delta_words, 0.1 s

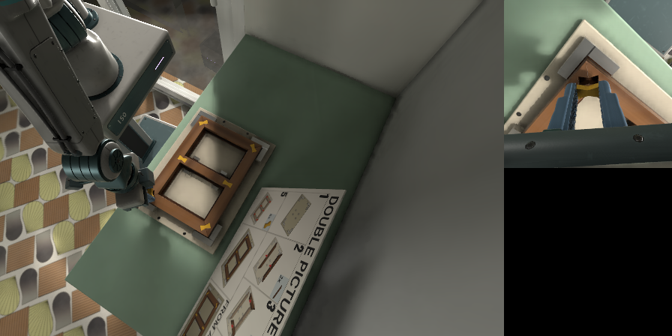R -260 616 153, 1 100 0, -27 0 96, 23. Base. Camera 1522, -1 94 33, 100 1 0

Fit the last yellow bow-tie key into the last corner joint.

R left 1 down 6 tipaway 0 close 23 B500500500
